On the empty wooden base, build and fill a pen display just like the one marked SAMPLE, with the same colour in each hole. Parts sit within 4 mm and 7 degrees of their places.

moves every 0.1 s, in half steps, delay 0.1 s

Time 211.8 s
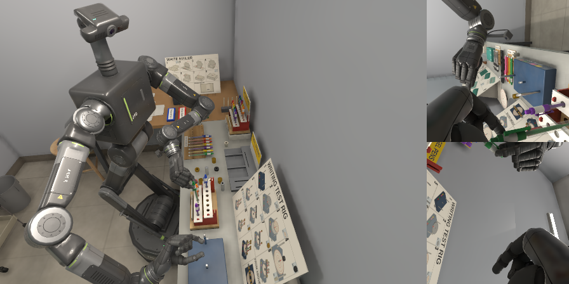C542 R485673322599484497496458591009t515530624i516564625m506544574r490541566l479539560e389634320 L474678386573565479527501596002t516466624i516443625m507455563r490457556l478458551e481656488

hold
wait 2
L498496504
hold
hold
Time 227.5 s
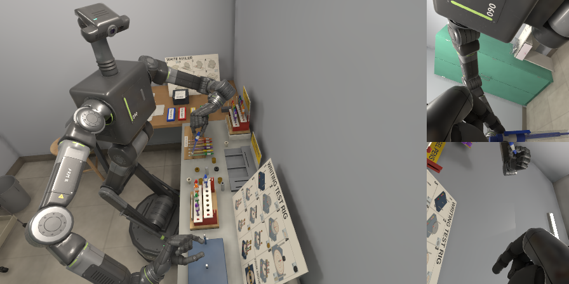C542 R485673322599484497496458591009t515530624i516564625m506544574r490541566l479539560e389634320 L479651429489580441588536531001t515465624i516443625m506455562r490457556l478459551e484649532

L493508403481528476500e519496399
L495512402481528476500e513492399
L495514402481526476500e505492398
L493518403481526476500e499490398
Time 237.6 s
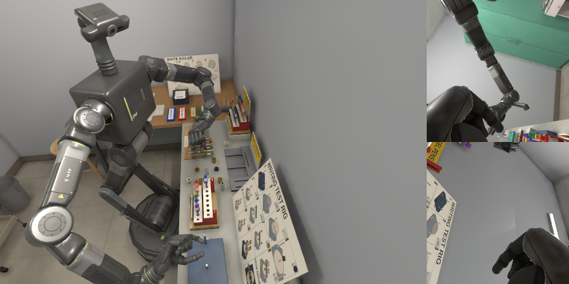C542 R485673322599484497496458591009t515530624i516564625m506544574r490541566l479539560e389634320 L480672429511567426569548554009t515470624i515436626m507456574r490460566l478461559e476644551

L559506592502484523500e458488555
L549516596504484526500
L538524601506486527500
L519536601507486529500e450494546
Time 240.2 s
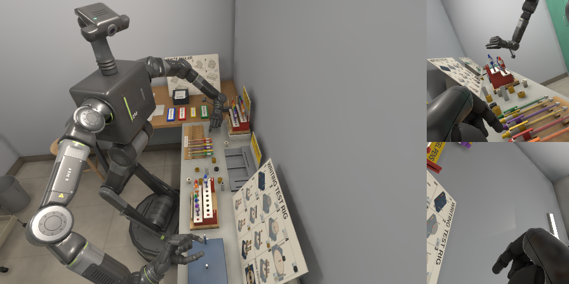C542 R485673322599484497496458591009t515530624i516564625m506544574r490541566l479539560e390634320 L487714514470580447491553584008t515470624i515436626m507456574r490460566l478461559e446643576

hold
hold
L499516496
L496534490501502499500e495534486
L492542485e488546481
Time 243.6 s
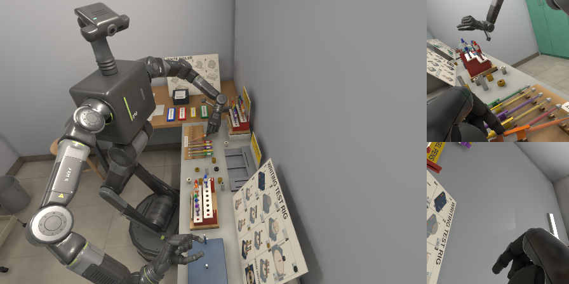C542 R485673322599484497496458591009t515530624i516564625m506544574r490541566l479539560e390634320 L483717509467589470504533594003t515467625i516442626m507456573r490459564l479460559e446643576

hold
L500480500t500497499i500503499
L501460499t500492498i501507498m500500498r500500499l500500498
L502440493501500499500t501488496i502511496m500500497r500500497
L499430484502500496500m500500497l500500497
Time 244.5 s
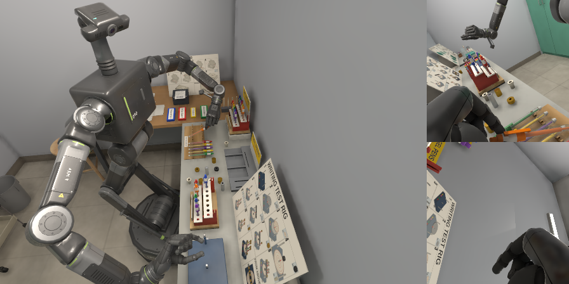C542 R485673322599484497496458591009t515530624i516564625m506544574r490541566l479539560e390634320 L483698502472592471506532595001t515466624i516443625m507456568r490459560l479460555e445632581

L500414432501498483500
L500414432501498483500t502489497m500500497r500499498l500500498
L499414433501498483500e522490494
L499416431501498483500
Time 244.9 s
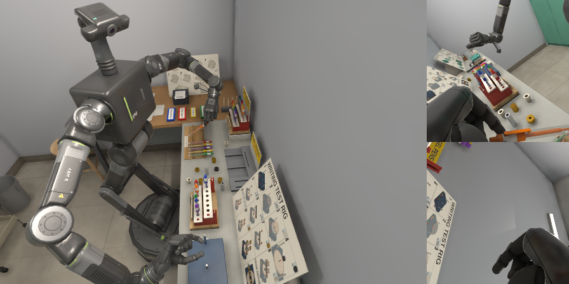C542 R485673322599484497496458591009t515530624i516564625m506544574r490541566l479539560e390634320 L483680488484595473509529595001t515466624i516443625m507456565r490459558l479459553e447628581

L499420428502496482500m500499498r499499499l500499499
L499426422501496480500
L500438414501496477500
L499452407503498476500
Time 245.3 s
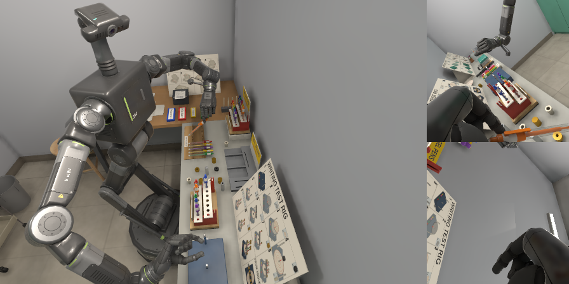C542 R485673322599484497496458591009t515530624i516564625m506544574r490541566l479539560e389634320 L484663473498597475511526596002t515466624i516443625m507455563r490458556l478458551e455630576

L498468399504498475500
L498480394503496473500
L498492391503496473500
L498496394503496473500
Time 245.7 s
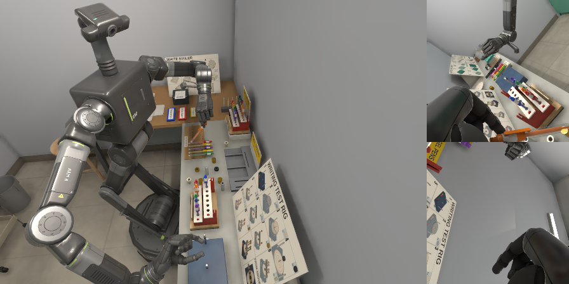C542 R485673322599484497496458591009t515530624i516564625m506544574r490541566l479539560e389634320 L484656452516596478513520597002t515466624i516443625m507455562r490458556l478458551e473638559

L498500394503496470500
L498500394503496470500
L498502394504496472500
L498502394504496472500
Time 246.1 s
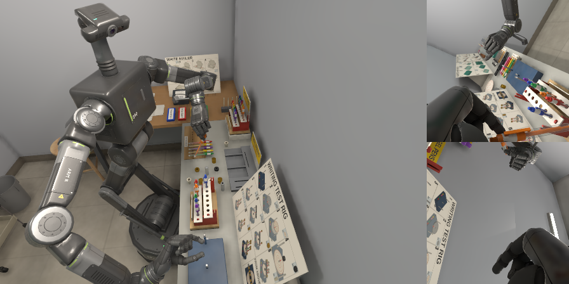C542 R485673322599484497496458591009t515530624i516564625m506544574r490541566l479539560e389634320 L485656429535592481514515598002t515466624i516443625m507455562r490458556l478458551e486643533

L498504394504496472500
L498502394504496472500
L499504395504496472500
L499504395503498470500
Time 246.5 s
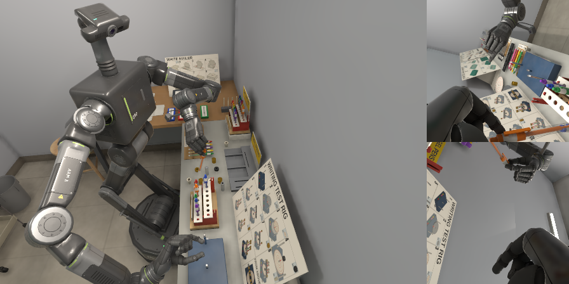C542 R485673322599484497496458591009t515530624i516564625m506544574r490541566l479539560e389634320 L485656406553584485514509599002t515466624i516443625m507455562r490458556l478458551e491643505

L499504395503498470500
L499506398504498472500e482466394
L498522412504498478500e487450412
L500536429502498482500e485464433
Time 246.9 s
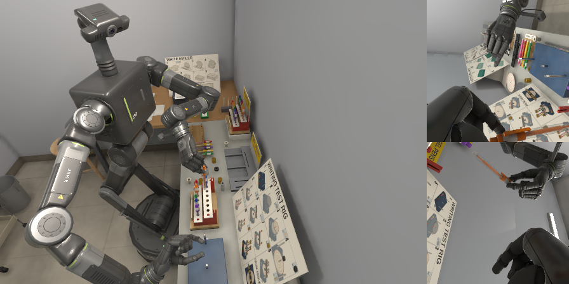C542 R485673322599484497496458591009t515530624i516564625m506544574r490541566l479539560e389634320 L486656384569572489513503599002t515466624i516443625m507455562r490458556l478458551e488639482

L503554462501498489500e483500464
L502560490
L501558504
L503544506
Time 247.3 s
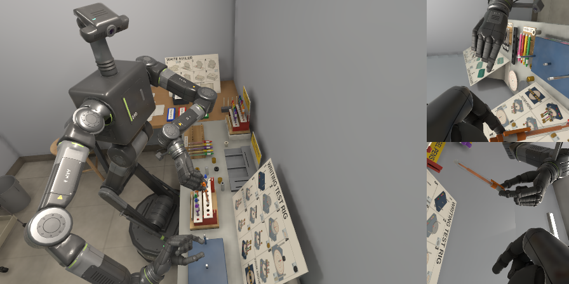C542 R485673322599484497496458591009t515530624i516564625m506544574r490541566l479539560e389634320 L486665373575565490512501599002t515466624i516443625m507455562r490458556l478458551e486637474

L501524504
hold
hold
hold
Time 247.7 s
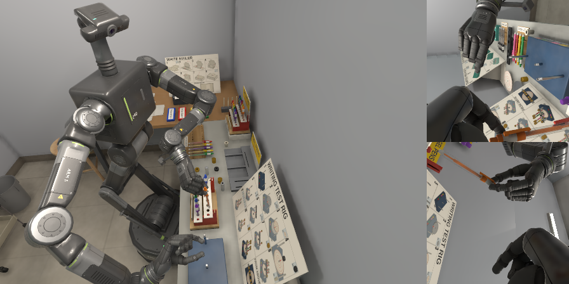C542 R485673322599484497496458591009t515530624i516564625m506544574r490541566l479539560e389634320 L487671374575565490512501599002t515466624i516443625m507455562r490458556l478458551e485640475

hold
L500498503501500499500
L500498503500502500500
L500498503498506504500
L501498507497508508500
L502500509497508508500t502488497
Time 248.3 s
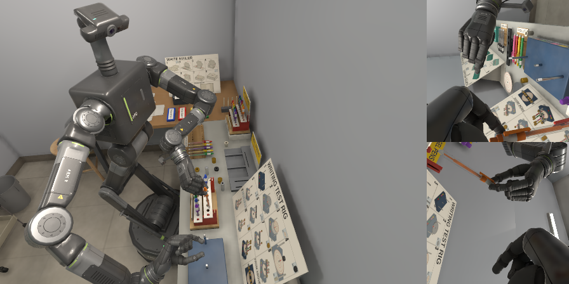C542 R485673322599484497496458591009t515530624i516564625m506544574r490541566l479539560e389634320 L487671374574566489514501599002t515466624i516443625m507455562r490458556l478458551e485640476

L504504507497506506500
L501510504498504504500
L500510503
L499506501
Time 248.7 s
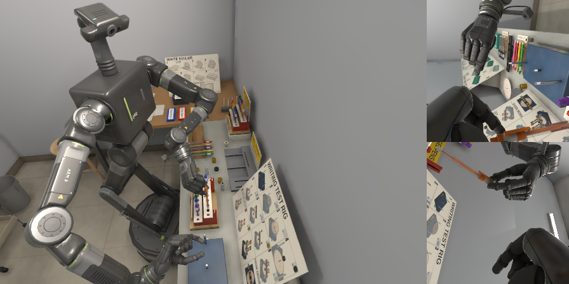C542 R485673322599484497496458591009t515530624i516564625m506544574r490541566l479539560e389634320 L487673374571569484518504598002t516466624i516443625m507455562r490458556l478458551e486641479

hold
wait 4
L498496504
hold
L498496504
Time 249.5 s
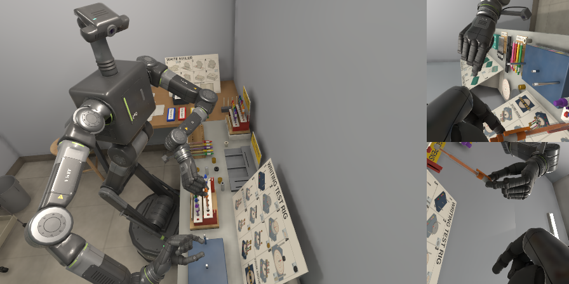C542 R485673322599484497496458591009t515530624i516564625m506544574r490541566l479539560e389634320 L487674374570569484518504598002t516465624i516443625m507455562r490458556l478458551e486641479

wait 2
L499500501501500499500
L499502501504498499500
L499504501
L499508501
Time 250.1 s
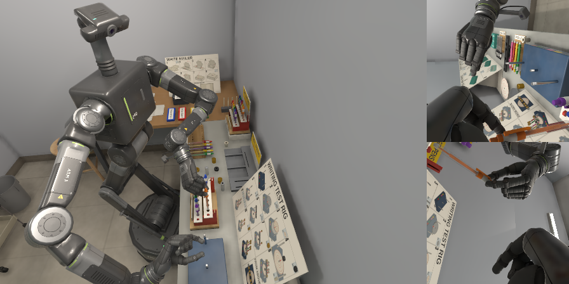C542 R485673322599484497496458591009t515530624i516564625m506544574r490541566l479539560e389634320 L487674374571569486517502598002t516465624i516443625m507455562r490458556l478458551e486641479

L499512501
L499510501
L500506503
hold
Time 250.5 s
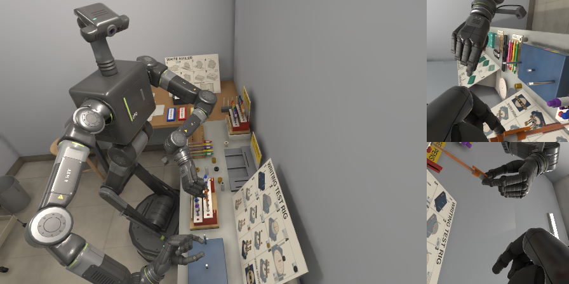C542 R485673322599484497496458591009t515530624i516564625m506544574r490541566l479539560e389634320 L487676374571569486517502598002t516465624i516443625m507455562r490458556l478458551e485642478

L500498503
hold
L499500501
L500516503
L498532504
L498540504
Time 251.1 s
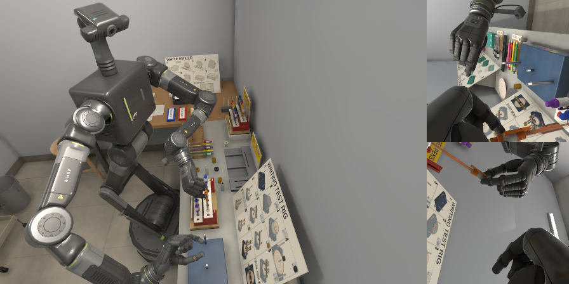C542 R485673322599484497496458591009t515530624i516564625m506544574r490541566l479539560e389634320 L487678374571569486517502598002t516465624i516443625m507455562r490458556l478458551e485643478

L499540501
L499534501t502488496i501510497e483534502
L500526503e481536503
L498520504
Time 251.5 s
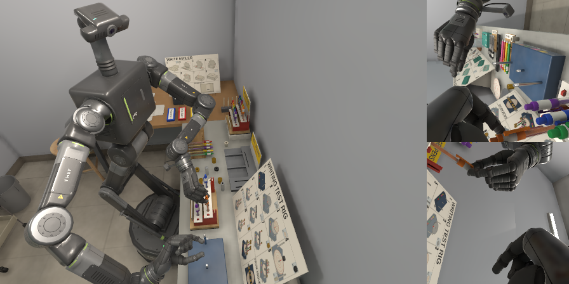C542 R485673322599484497496458591009t515530624i516564625m506544574r490541566l479539560e389634320 L487686374571569487517502598002t516465624i516443626m507455562r490458556l478458551e482649479

L500514503
L500510503
L499502501
hold
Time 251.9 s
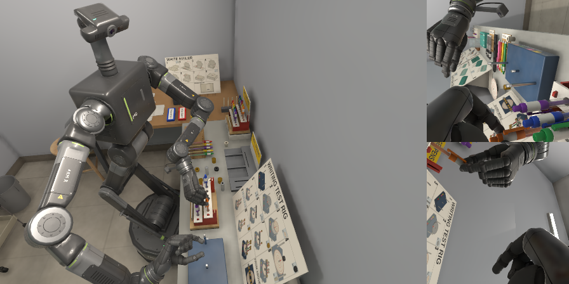C542 R485673322599484497496458591009t515530624i516564625m506544574r490541566l479539560e389634320 L487690374571569486517502598001t516464624i516442626m507455562r490458556l478458551e481652480

hold
L500498503t501492497i502509497
Lt500497499i500503499
Lt500501500i500499500
Lt500501500
Lt500502500i500498500
Lt500502500i499498500
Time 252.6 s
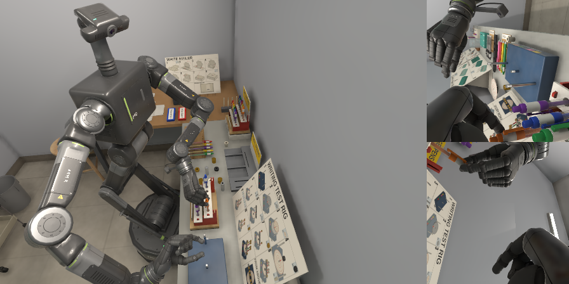C542 R485673322599484497496458591009t515530624i516564625m506544574r490541566l479539560e389634320 L487690374571569486517502598004t516467624i516440626m507455562r490458556l478458551e480652480

Lt500504500i499496500
Lt500503500i499496499m500501503r500501502l500501502
Li500498499m500501504r501503503l501503503
Lm499501508r500501506l501502505
Lt499500500m499500505r500501504
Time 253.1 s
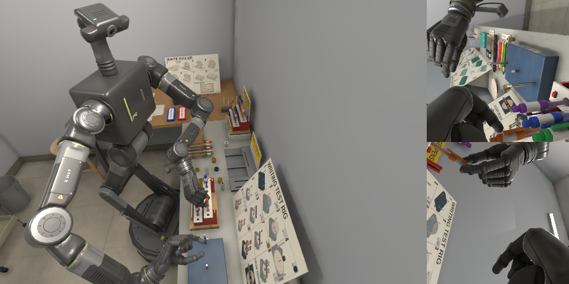C542 R485673322599484497496458591009t515530624i516564625m506544574r490541566l479539560e389634320 L487690374571569486517502598009t516470624i515436625m507456565r490459558l478460553e480652480

Lm500500503r500500503l500500502
Lm500500502r500500502l500500502
Lm500500502r500500502
Lm500500502r500500502
L500494503m500500502r500500502l500500502
L500478503m500500502r500500502
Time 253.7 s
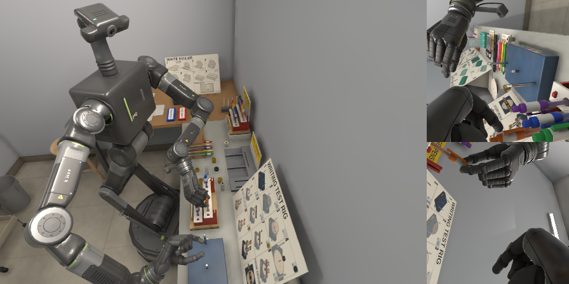C542 R485673322599484497496458591009t515530624i516564625m506544574r490541566l479539560e389634320 L487690374571569486517502598009t515470624i515436625m506457571r490460564l478461558e480652480

L500460506499500501500m500500502
L499446525497500506500
L500438551495502513500l501500500
L502442579493502520500
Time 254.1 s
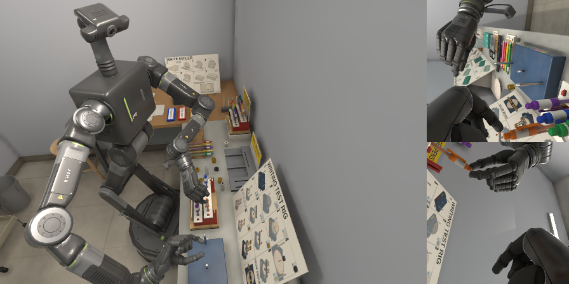C542 R485673322599484497496458591009t515530624i516564625m506544574r490541566l479539560e389634320 L487683376570570486517503598009t515470624i515436625m507457574r490460566l478461559e483650482

L505448598492502524500
L505452606492502524500e526480606
L505452606492502524500e520476611
L504456608492502527500e512476617
